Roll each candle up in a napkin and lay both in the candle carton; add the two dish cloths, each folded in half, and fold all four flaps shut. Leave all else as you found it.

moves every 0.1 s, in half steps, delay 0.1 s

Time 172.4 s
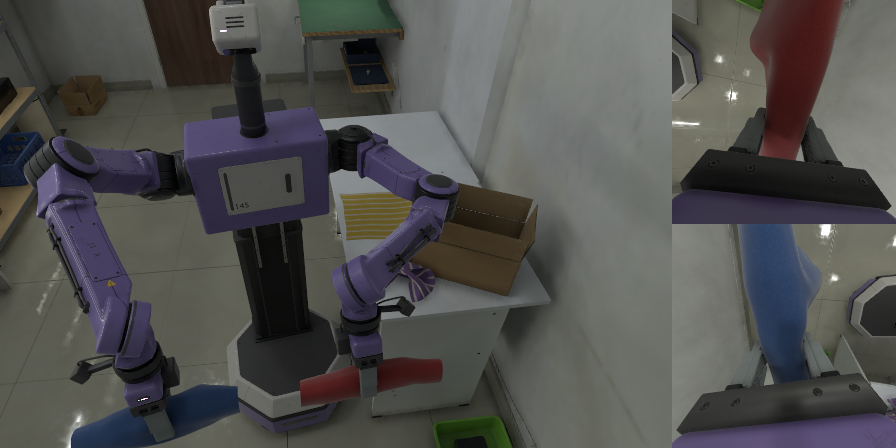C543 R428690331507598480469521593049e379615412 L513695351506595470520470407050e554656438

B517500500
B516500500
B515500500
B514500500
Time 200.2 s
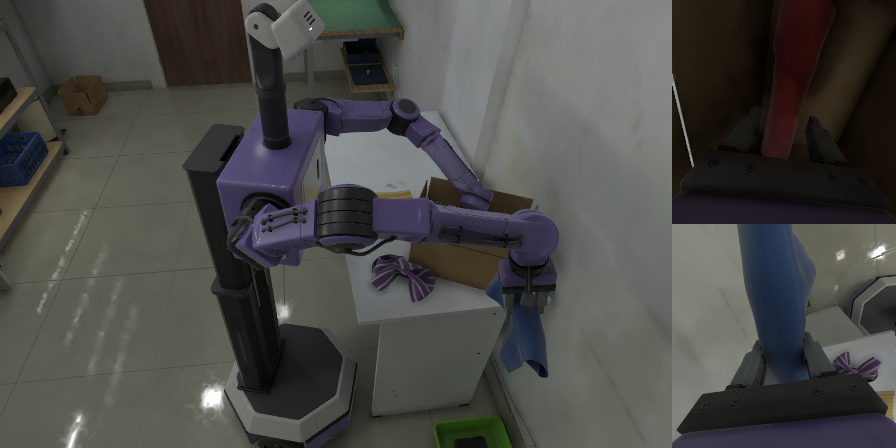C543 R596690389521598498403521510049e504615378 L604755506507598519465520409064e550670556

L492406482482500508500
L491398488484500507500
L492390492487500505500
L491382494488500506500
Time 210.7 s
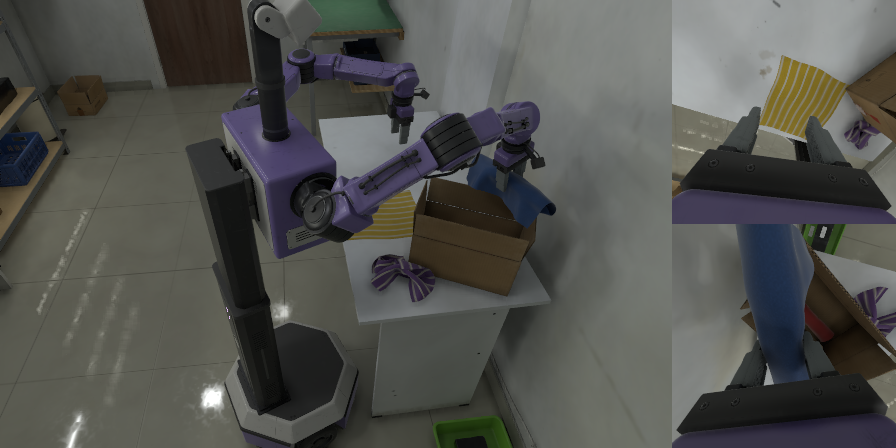C543 R619690497518598511418521447049e554615431 L553709587500600500529500404064e471652604

B500500510
hold
hold
hold
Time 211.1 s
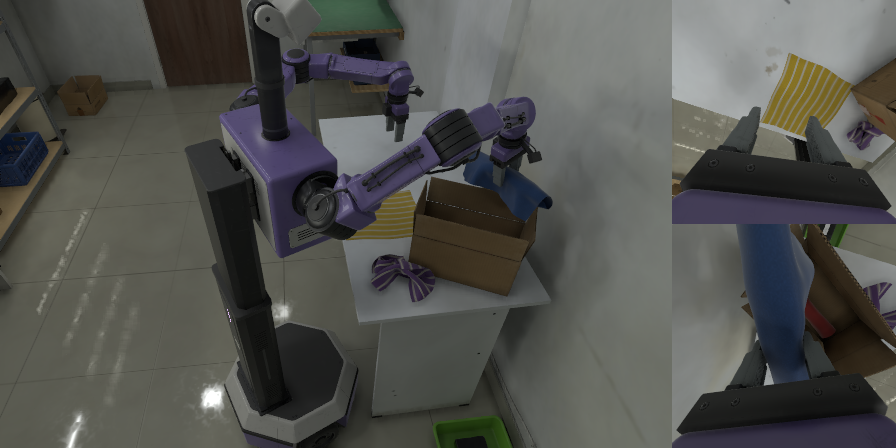C543 R618690502517598512419521445049e555615434 L550709590500600500532500405064e467652604

hold
hold
R486500499495486503500
R472502498492474506500
R460504497490462508500
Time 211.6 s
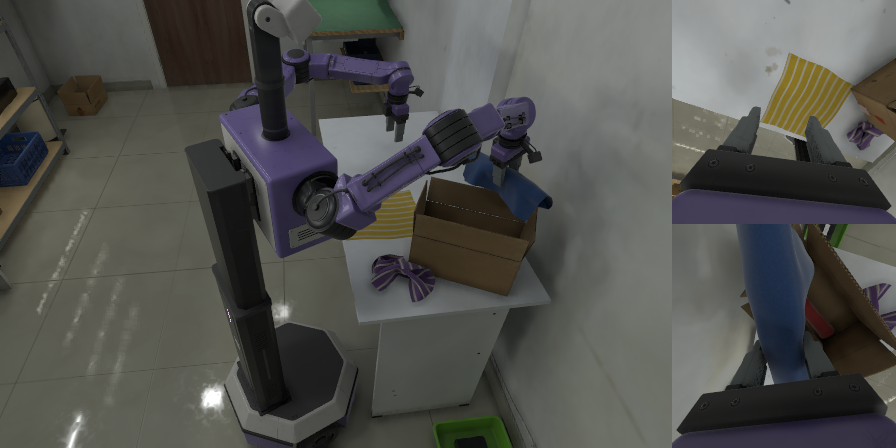C543 R618690501516598511420520443049e555615434 L550709590500600500532500405064e467652604

R456504496490458510500
R456504496488456509500
R456504496488456509500
R455506498488456509500
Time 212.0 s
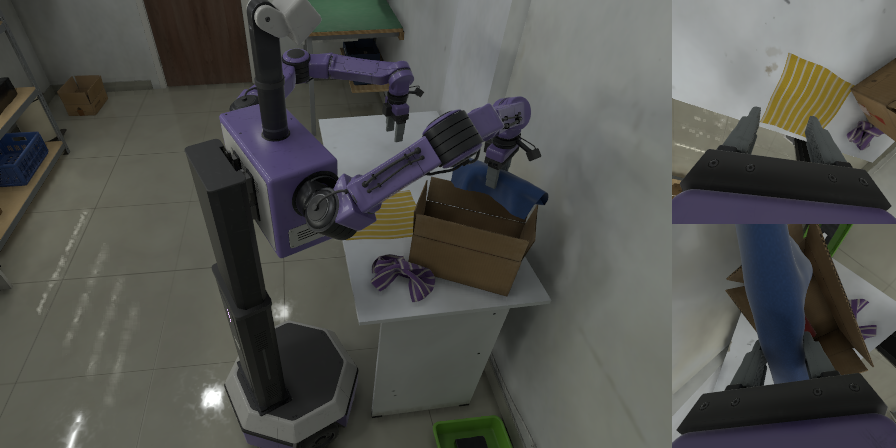C543 R611691501509599508435512425049e555615433 L550709590500600500532500405064e467652604

R455506498488456509500 L498500502
R455504498488456509500
R458504497488458509500
R470502497492468508500
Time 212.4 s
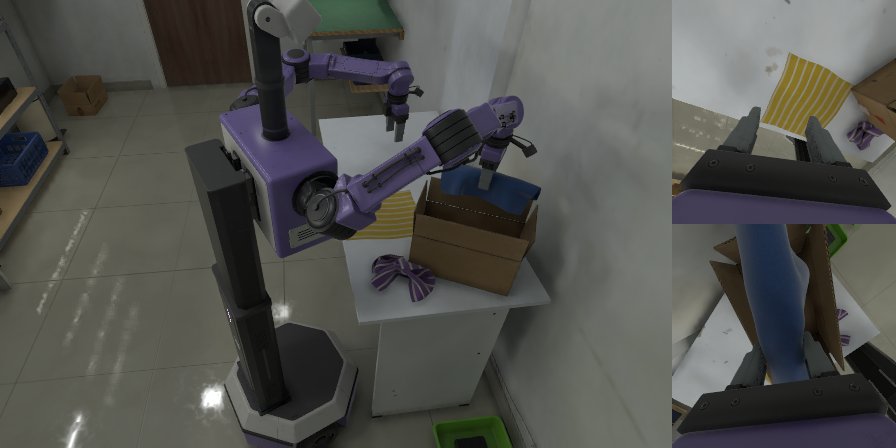C543 R605692500503600503454504411049e555615433 L550709590500600500532500405064e467652604

R482500498495482505500
hold
hold
hold
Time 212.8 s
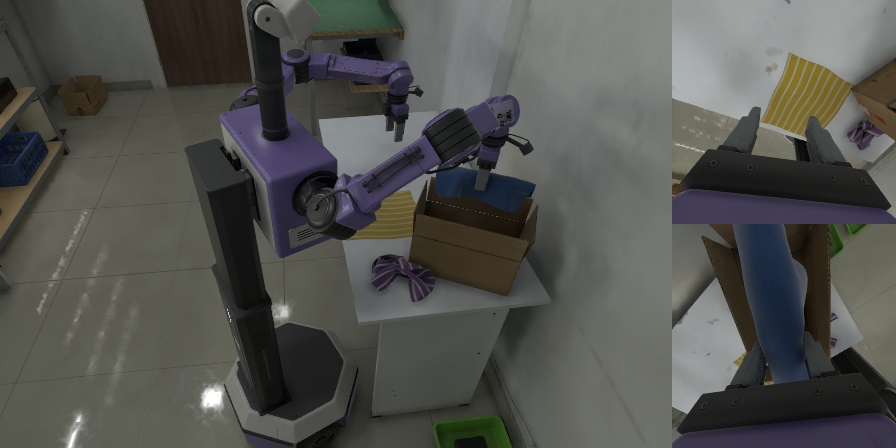C543 R602693500500600500464500407049e555615434 L550709590500600500532500405064e467652604

R500498500
hold
R498518502
R493550503
R491582502
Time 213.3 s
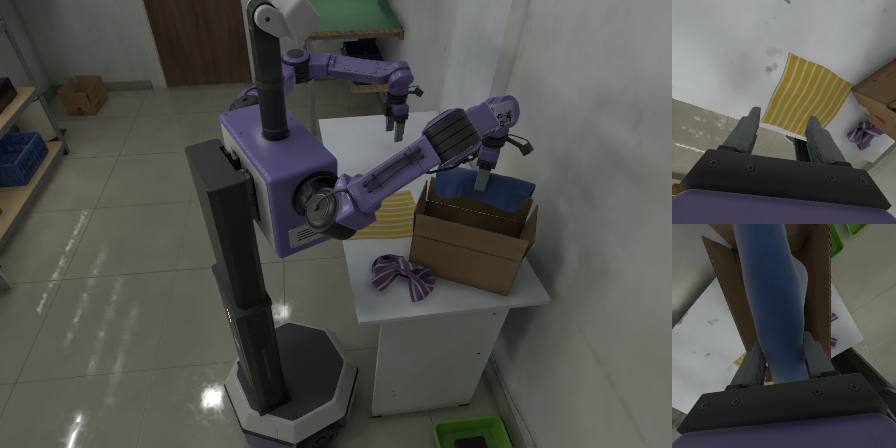C543 R601694500500600500464500407049e555615434 L550709590500600500532500405064e467652604

R492602500
R494612499498500500500e524538520
R496618499e527544527
R497624497496500501500e527550533
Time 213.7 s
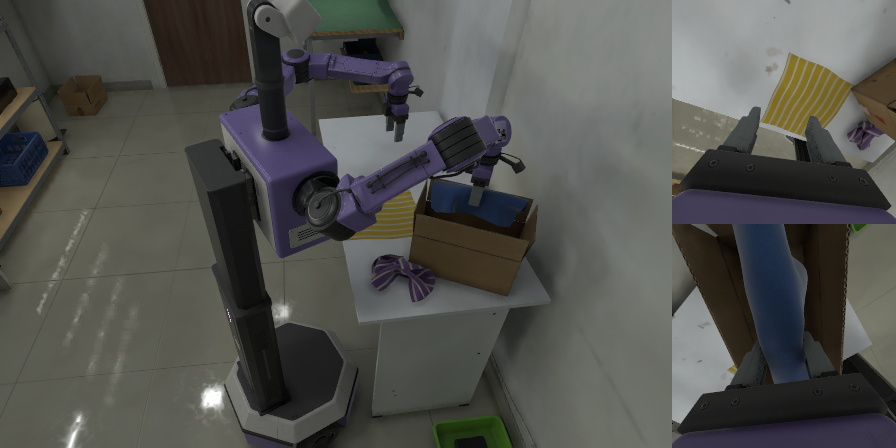C543 R601710500500600499464499407049e558620436 L550709590500600500532500405064e467652604

R498628498496500501500e529558535
R498628498496500501500
R498626498496500501500
R499618496496500501500
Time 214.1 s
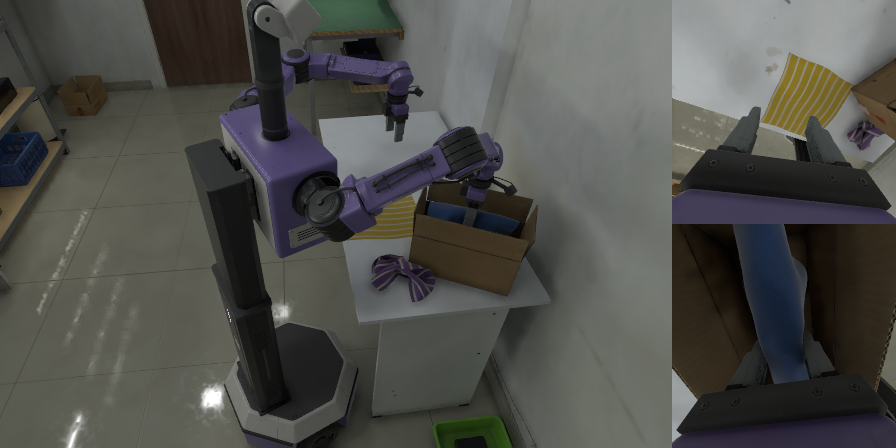C543 R600730500499600497464497407049e563628441 L550709590500600500532500405064e467652604

R497608495493500503500
R497596493489500502500
R496588491487500503500
R494578488485500505500
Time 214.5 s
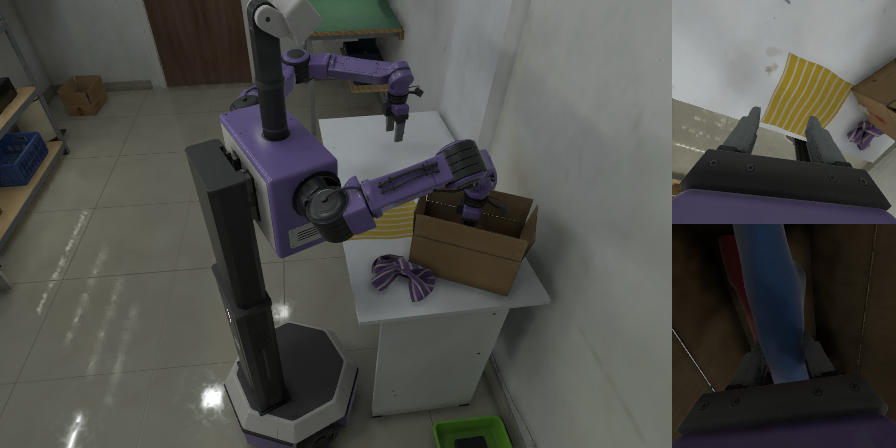C543 R600747499497600493464492407049e566639447 L550709590500600500532500405064e467652604

R493566486487500505500
R493554484487500505500
R492542482489500504500
R490534479489500504500
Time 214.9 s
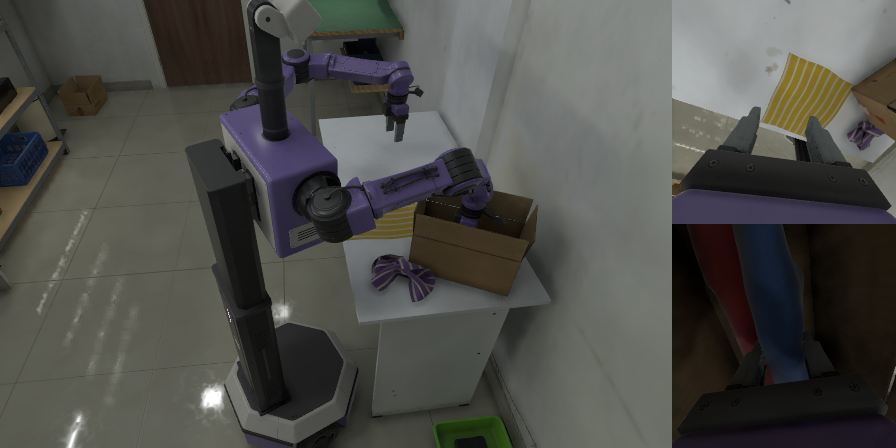C543 R599758497494599485464484408049e567648452 L550709590500600500532500405064e467652604

R489528477489500504500
R491526477489500504500
R492526480491500504500
R492526482493500503500
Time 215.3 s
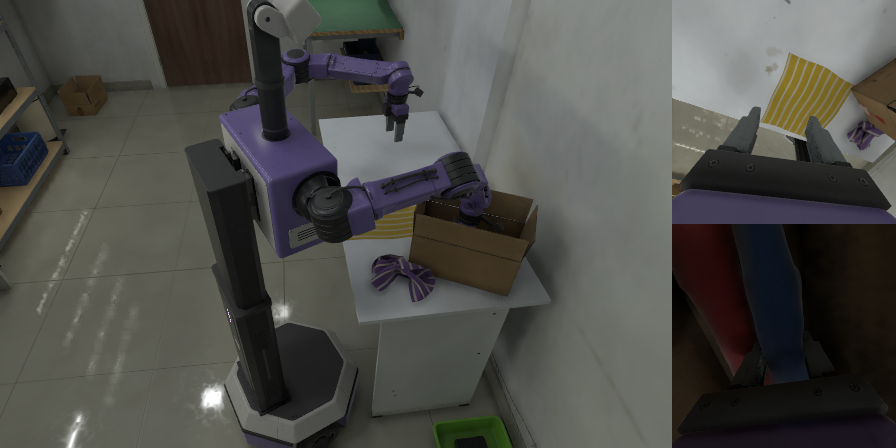C543 R598763494492598479465478409049e567652454 L550709590500600500532500405064e467652604

R493526484496500501500
R495526487496500501500
R496524489
R497522493
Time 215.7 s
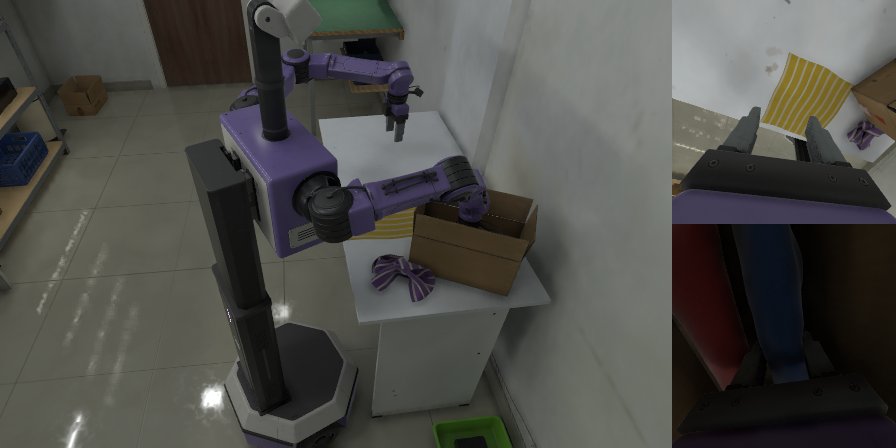C543 R597767491491597477465475410049e567655455 L550709590500600500532500405064e467652604

R497520495
R498514498
hold
hold
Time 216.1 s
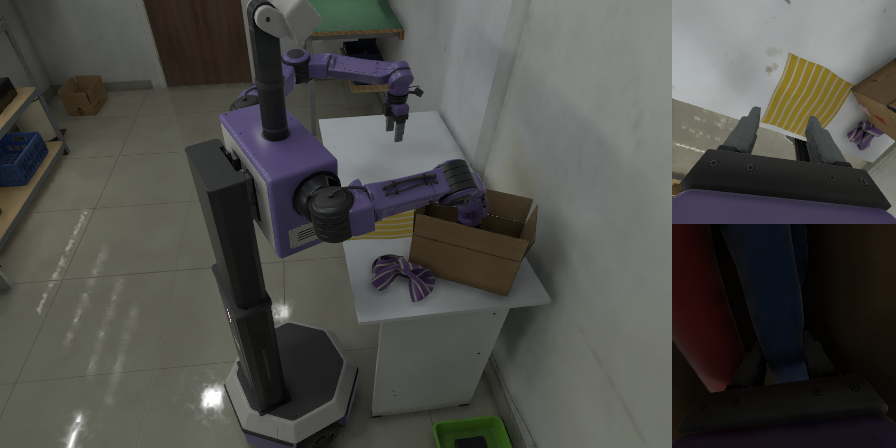C543 R597771491491597476465474410049e567658455 L550709590500600500532500405064e467652604

hold
hold
hold
R500500500
R500502500
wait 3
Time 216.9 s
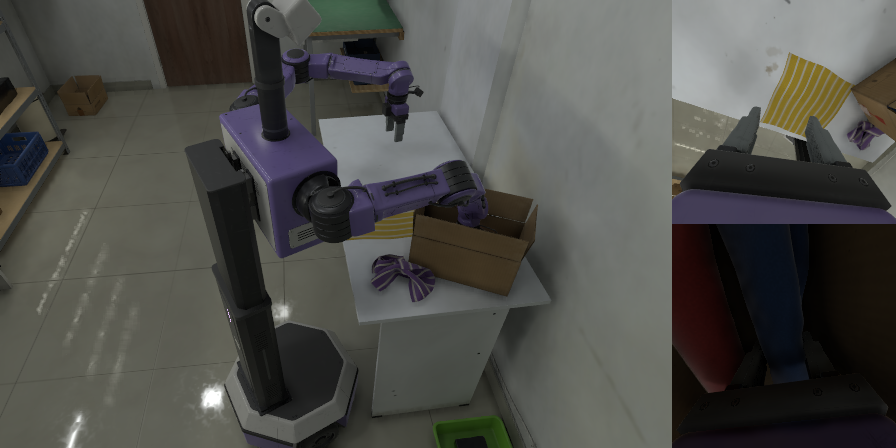C543 R597771491491597476465474410049e567659455 L550709590500600500532500405064e467652604

hold
R498502500500500500512
hold
hold
hold
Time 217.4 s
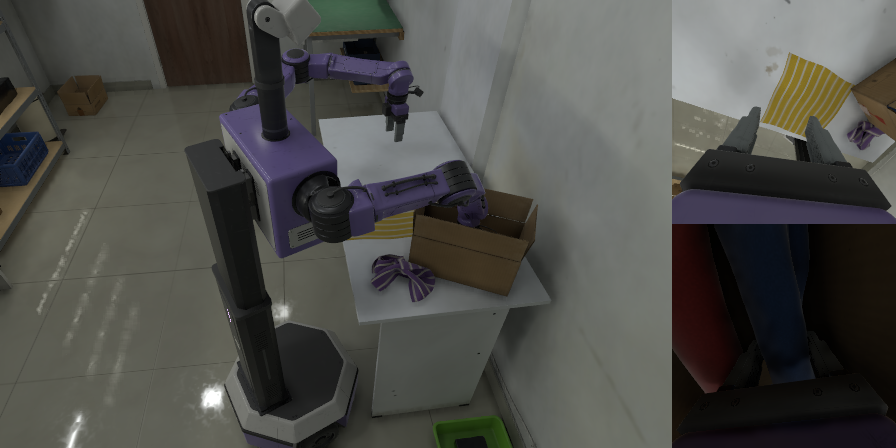C543 R596771490491597476465474410061e567659455 L550709590500600500532500405064e467652604

hold
hold
hold
R502488502
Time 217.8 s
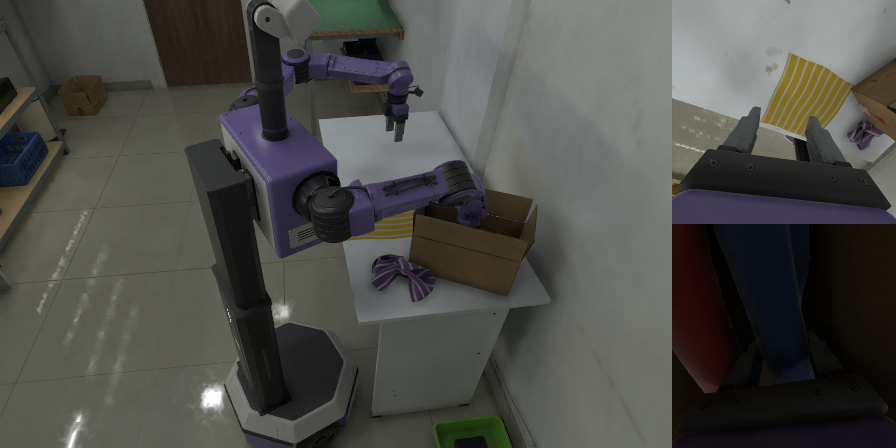C543 R596771490491597476465474410061e567659456 L550709590500600500532500405064e467652604

R503476505
R504464509e496472507
R504456511e496468507
R505450513
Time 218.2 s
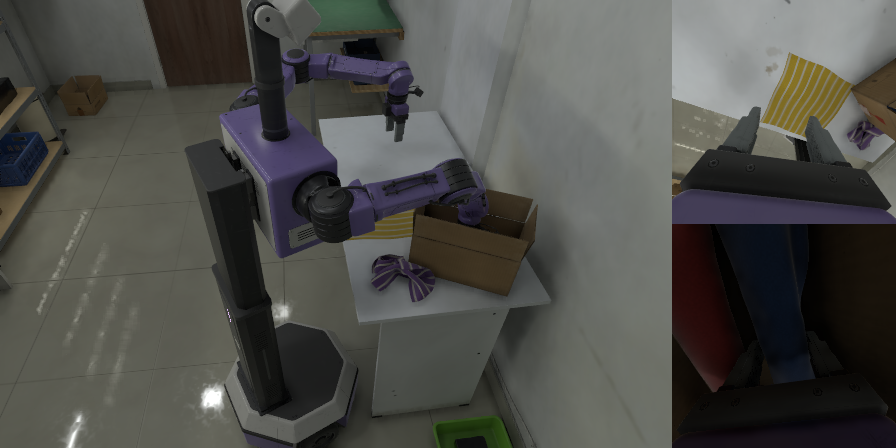C543 R597769491491597476465474410061e567657455 L550709590500600500532500405064e467652604

R505444513
R507438514505500497500
R507434516511500496500
R510424519518500494500
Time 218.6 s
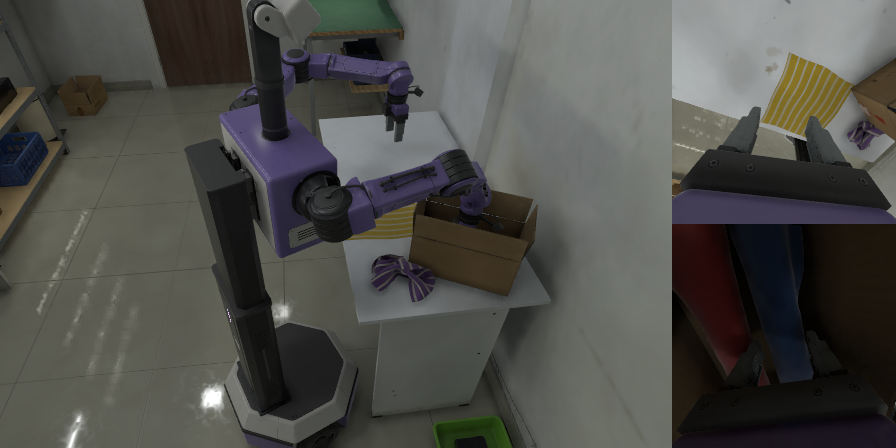C543 R597761493491597477465475410061e566651456 L550709590500600500532500405064e467652604

R510418521520500492500
R509408523520500492500
R505402522520500492500
R501394521518500494500
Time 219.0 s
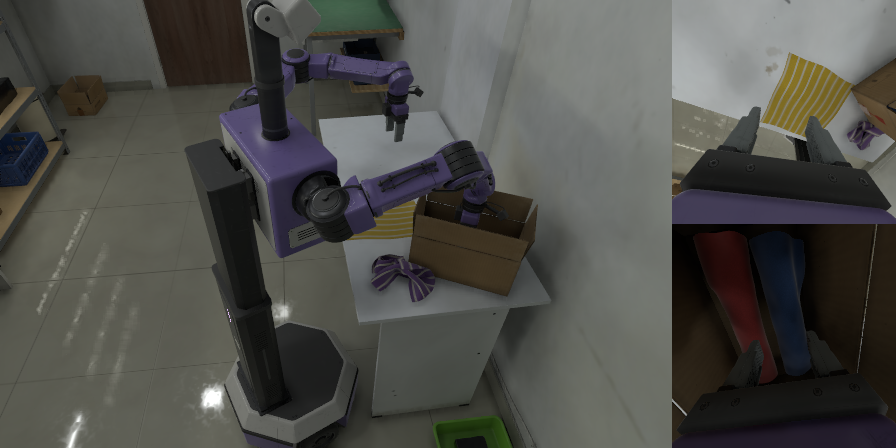C543 R599748496495599486464485408061e566641449 L550709590500600500532500405064e467652604

R498388518513500495500
R494378517511500496500
R491372514509500498500e469428466
R486362515509500498500
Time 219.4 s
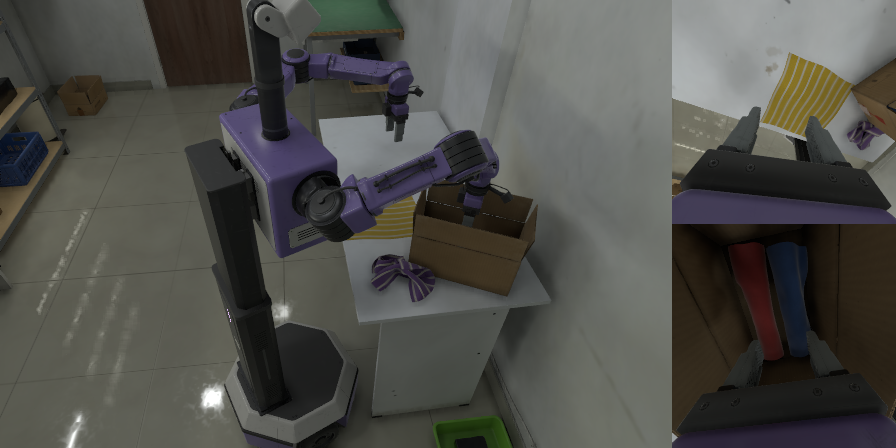C543 R599731499498600495464495407061e564630442 L550709590500600500532500405064e467652604

R485364513509500498500
R488396509
R493440505
hold
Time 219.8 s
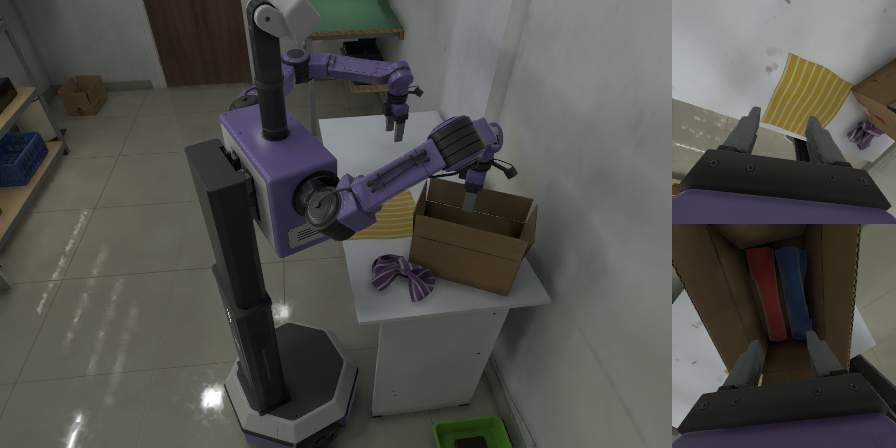C543 R597711502500600500464500407061e558619437 L550709590500600500532500405064e467652604

hold
L502500500
hold
R488498508500492500486 L498500502500494500484
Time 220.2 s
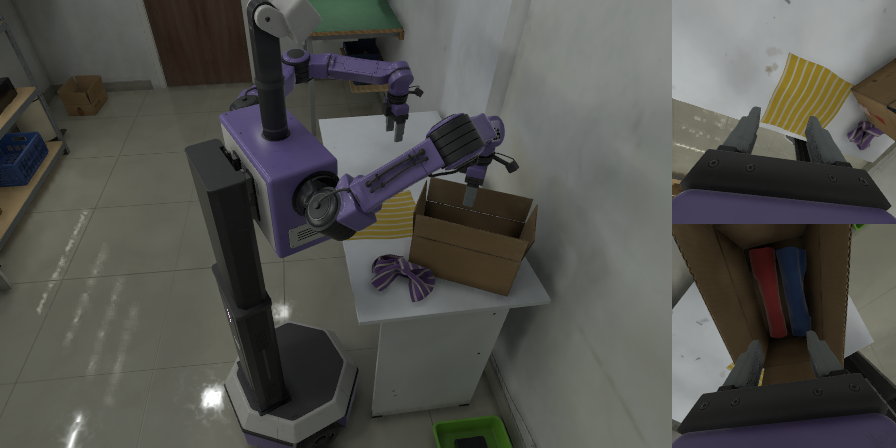C543 R597708502500600500464500407061e557618436 L550709590500600500532500405064e467652604

R468498523500478500500 L497500505500484500500
R450498538500464500500 L498502510500472500500
R438498547500456500500 L497504514500466500500
R435498551500454500500 L495506513500464500500
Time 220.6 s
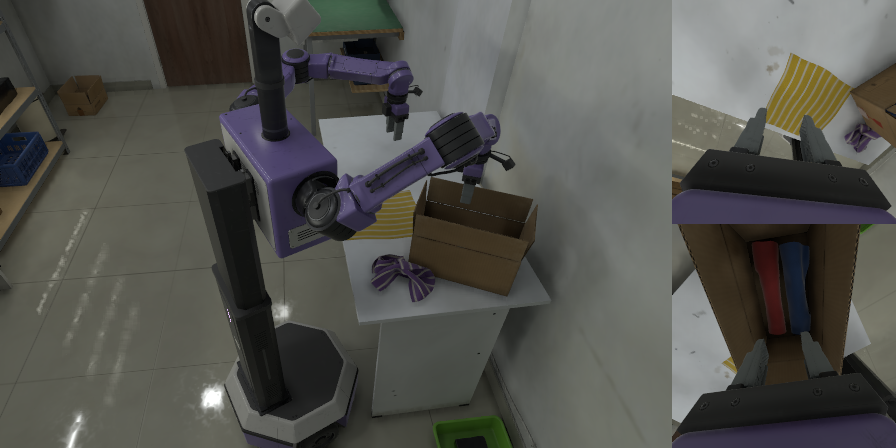C543 R594708504500600500472500404047e557618437 L550709591500600500538500407048e467652604

R435498551500452500500 L493508511500464500500
R436498547500452500500 L494510509500462500500
R438498545500452500500 L494512507500462500500
R441498544500452500500 L494514507500462500500
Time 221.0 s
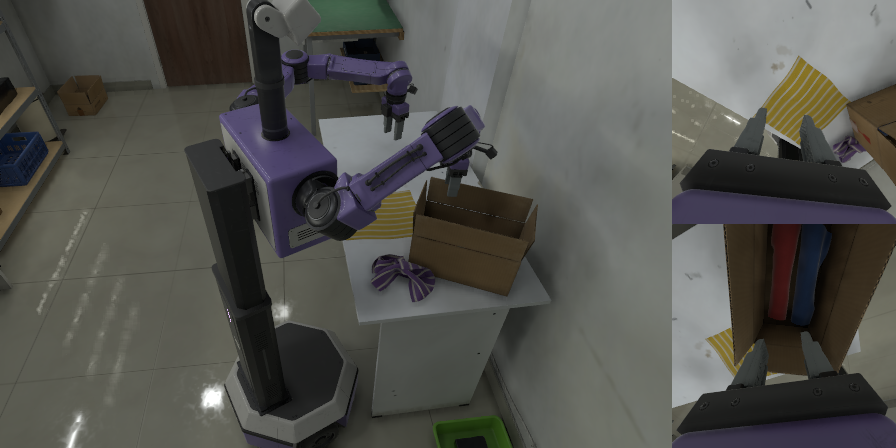C543 R584707512500600500497500400047e556617441 L549710593500600500555500417048e466653605

R443498542500452500500 L493516505500464500500
R443498542502452500500 L493518505500464500500
R446498541502452500500 L491520502500464500500
R446500537502452500500e489498528 L491520502500464500500
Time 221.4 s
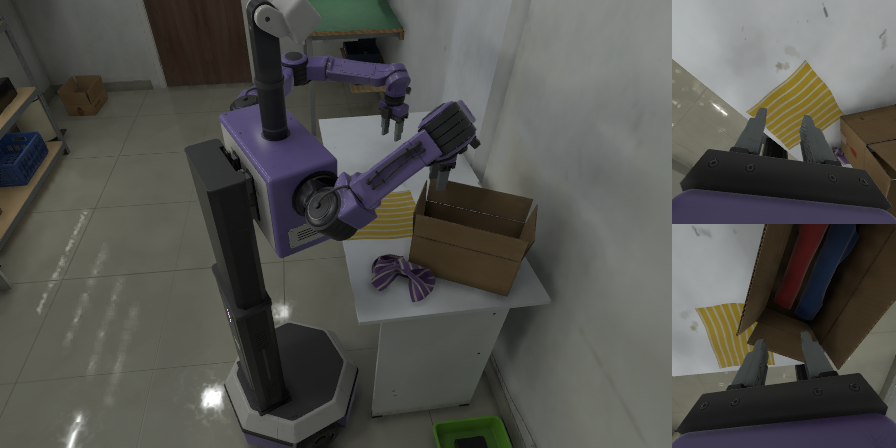C543 R574707519500600500523500403047e555617445 L548713594500600500571500429048e465655605

R449500536500452500500 L492522500500464500500
R449500534500452500500 L491524502500462500500
R451500534500452500500 L492524500500462500500
R454500533500452500500 L492524500500462498500
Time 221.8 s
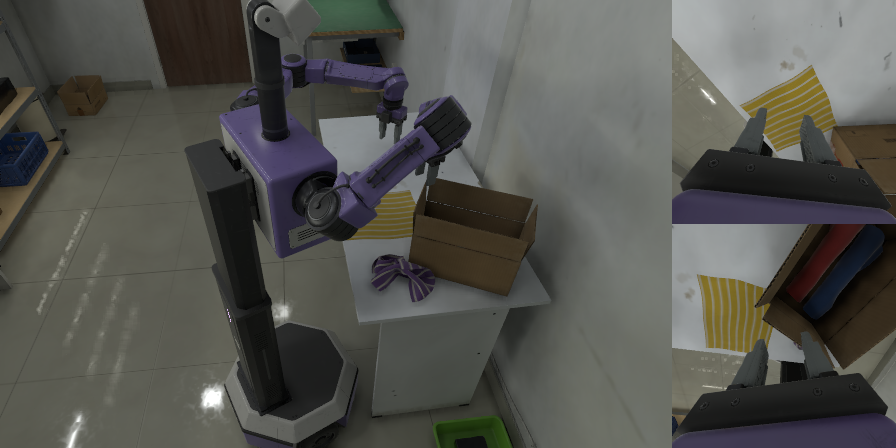C543 R566707525500600500547500412047e553617450 L547716594500600500583500445048e464657606

R456500529500452500500 L492526498500464500500
R457500527500452500500 L490526498500466500500
R457504525500452500500 L490528498500468500500
R457512525500452502500 L489532495500470500500
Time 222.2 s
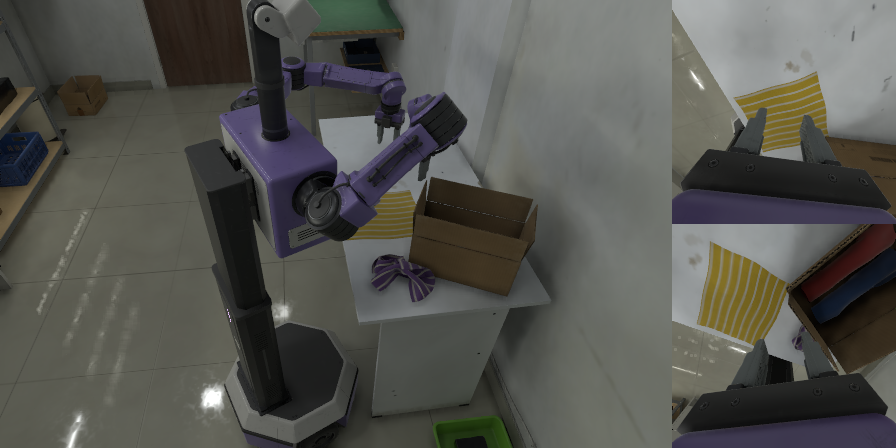C543 R559707530501600500569500427047e552617453 L546720594500600500593500463048e463659607

R457522525500452502500 L489538493500472500500
R457534525500452500500 L488546489500474500500
R458548523500452500500 L487552487500476500500
R460560524502452500500 L485556484500476500500
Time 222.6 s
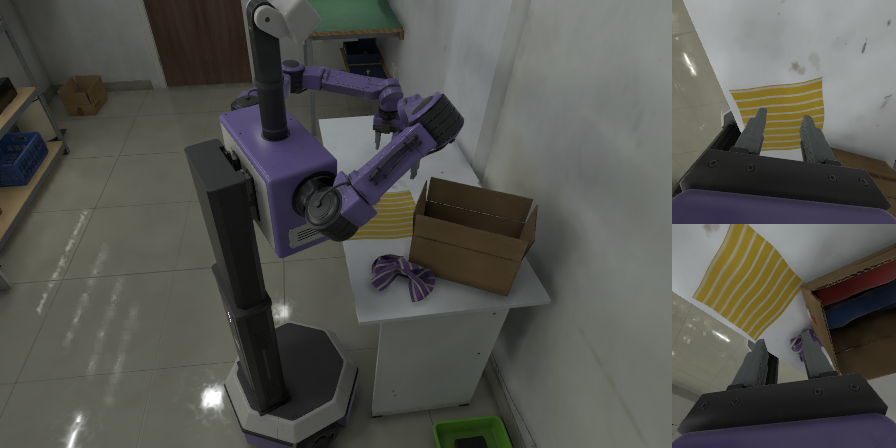C543 R552710534500600500585500448047e552619458 L544726593500600500598500478048e462662607

R462568522502452500500 L484560482500476500500
R467576519502452500500 L486564480500476500500
R470582516500452500500e501540541 L486568480500476500500
R477586511500454500500 L488570481500476500500e499540496
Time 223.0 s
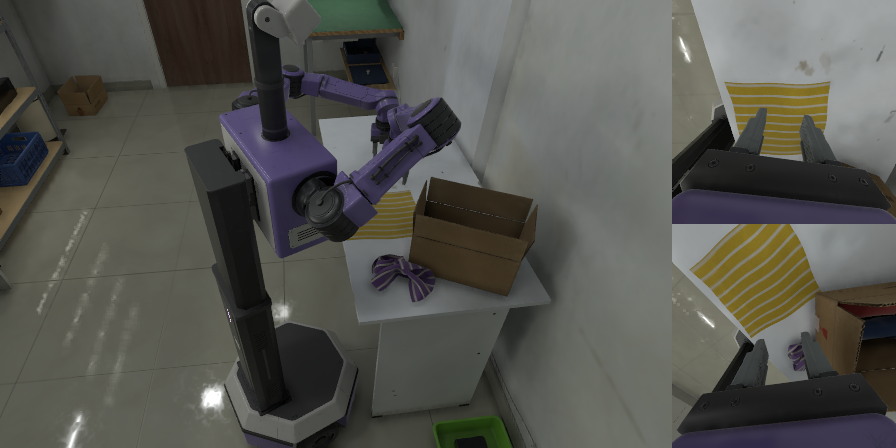C543 R546720537500600500596500472047e553625463 L542735591500600500600500491048e460666607

R484588509500458500500 L489572483500478500500
R490594506500464500500 L491572486500482500500
R495602503500474500500 L494574488500488500500
R497614503502482500500 L494578488
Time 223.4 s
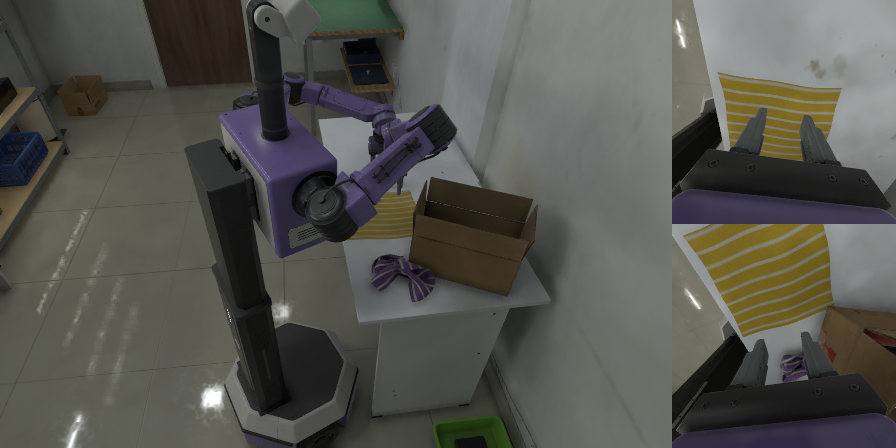C543 R543733539500600499600500495047e553632470 L540746588500600500600500503048e460672606

R498626502502488500500 L496582489500496500500
R498638502502488500500 L496588491500496498500
R498646500500490500500e493600539 L496590491500494498500
R498626500500490498500e488586534 L497576493
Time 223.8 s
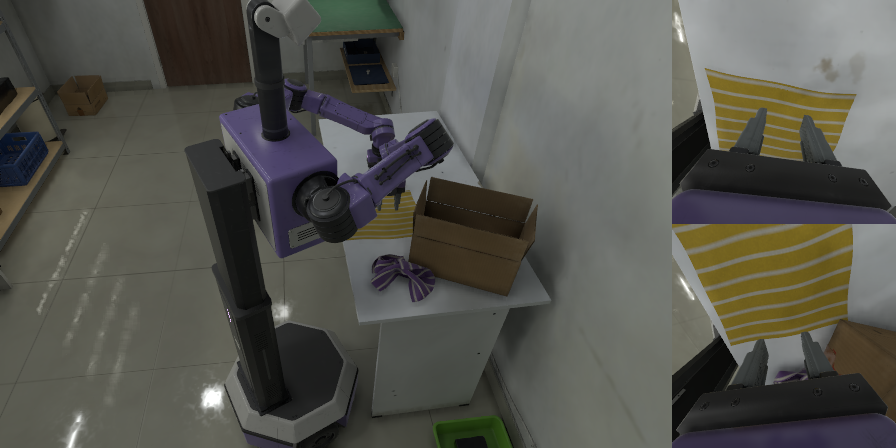C543 R543752539500600500600500504047e554645475 L539759586499600500600501507048e462678605

R500584500e489554522 L497550495
hold
L498506498
R500502498
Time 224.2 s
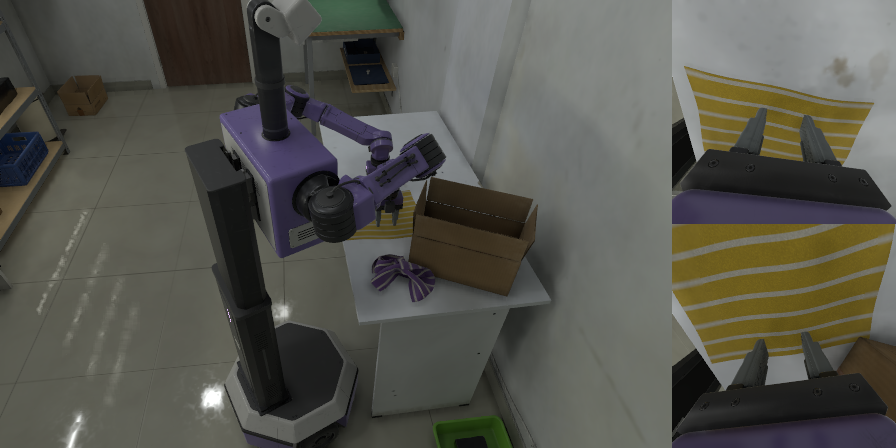C543 R543768539500600499600500509047e553656479 L539769585500600500600500509048e463682603

hold
hold
hold
L502500500
hold
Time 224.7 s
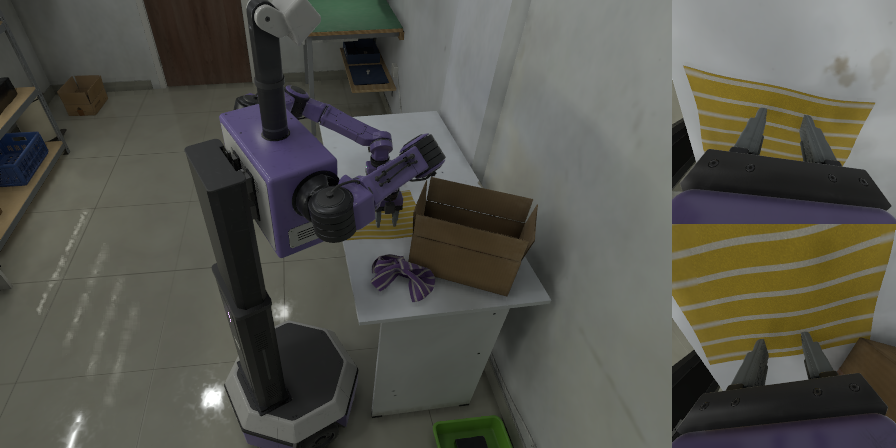C543 R543769539500600500600500509047e553656479 L539769585500600500600500509048e463683603

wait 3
R500510500 L500510500
R498522502 L500522500
R498530502 L498530502
R498532502 L500532502
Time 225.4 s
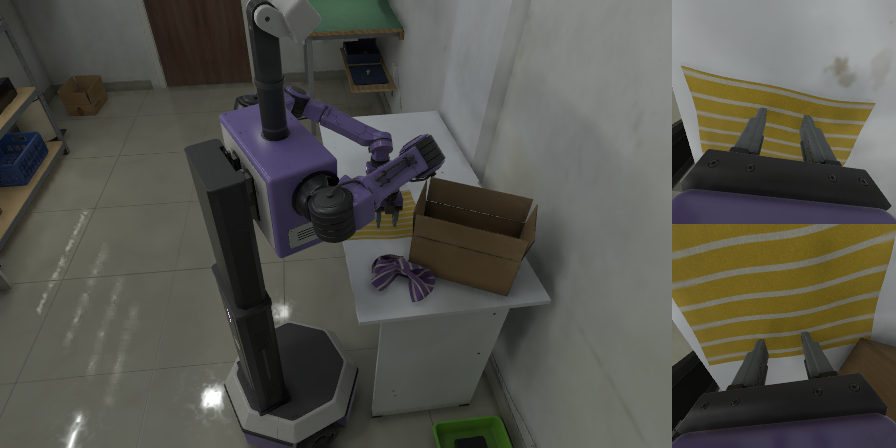C543 R543770539500600500600500509047e553657480 L539770585500600500600500509048e463683603

R500526502 L498526502
R500522500 L500522500
R500518500 L500518500
R500516500 L500516500
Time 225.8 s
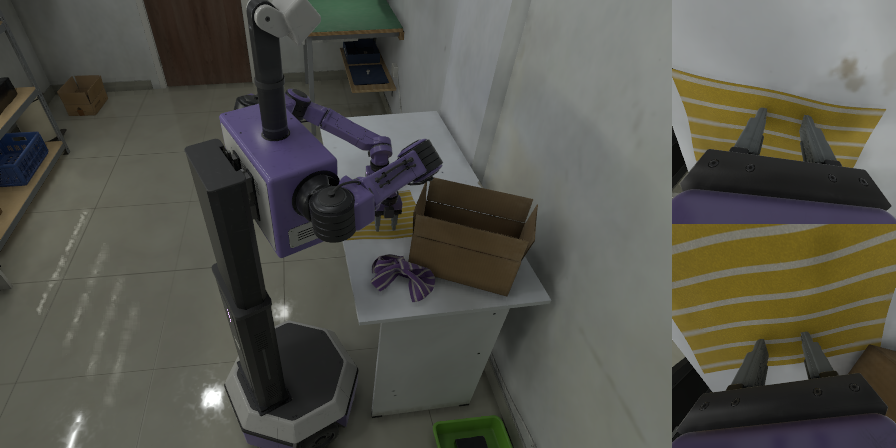C543 R543774540500600500600500509047e552660481 L539774586500600500600500509048e464685602

R500512500 L500512500
R500510500 L500508500
L500506500
hold
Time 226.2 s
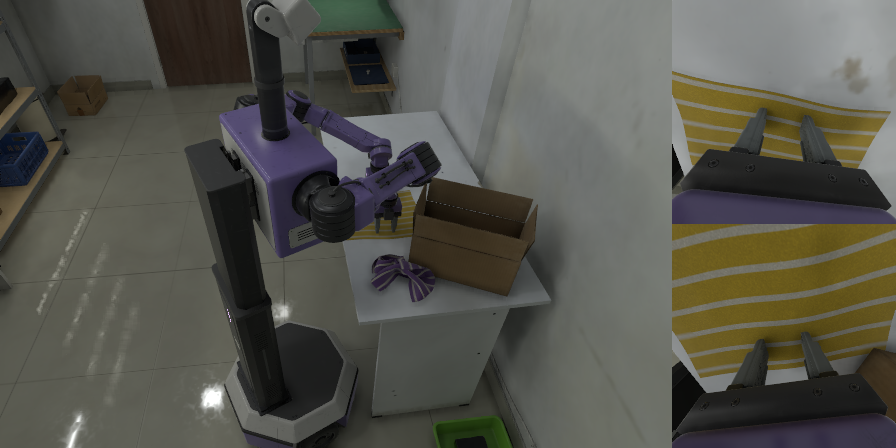C543 R542776540500600500600500509047e551662481 L539776586500600500600500509048e464686601

hold
R500504500500500500497 L500506500500500500497
hold
R500504500500500500497 L500506500500500500497
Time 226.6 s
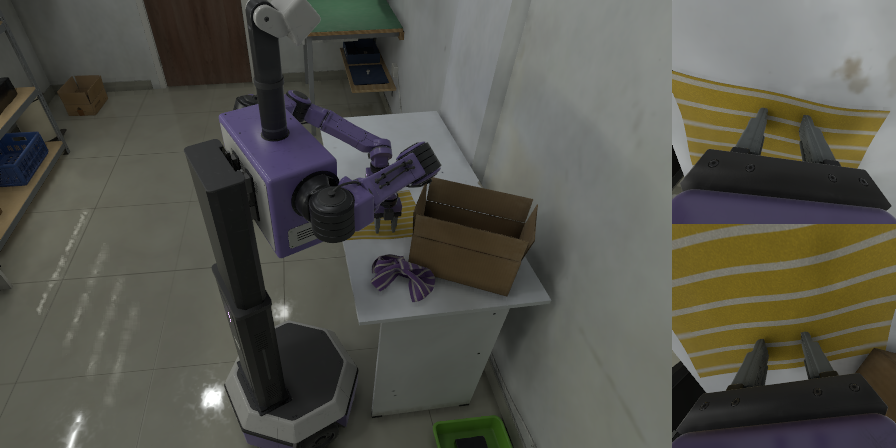C543 R542776540500600500600500509044e552662481 L539776586500600500600500509045e464686601

hold
R502504500500500500497 L500506500500500500497
hold
R502504500500500500497 L500506500500500500497
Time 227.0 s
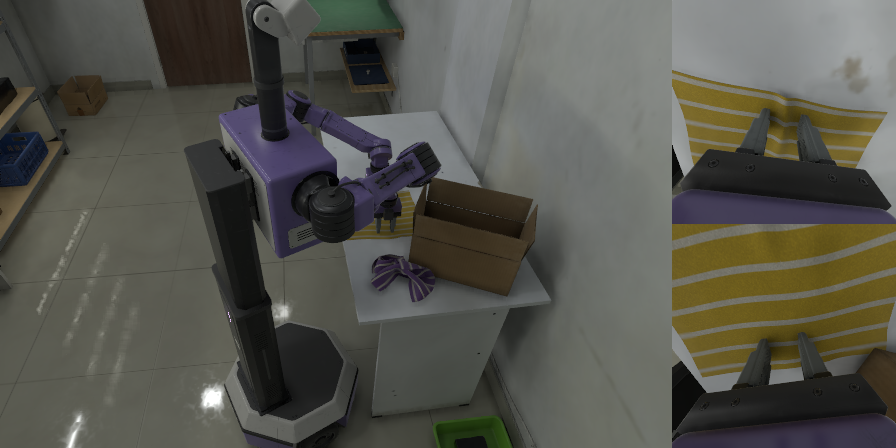C543 R542776540500600500600500509039e552662481 L539776586500600500600500509040e464686601

hold
R500504498500500500497 L500506502498500500497
hold
R500504500500500500497 L500506502500500500497
